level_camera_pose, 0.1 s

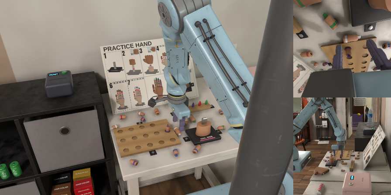R 96 559 764, 0 100 0, 29 0 -96, 51. Base. Camera 608, -2 51 86, 100 3 0
R524640441500600500529500404051 B500500500

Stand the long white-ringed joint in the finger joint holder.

R524640441499600501529501404051
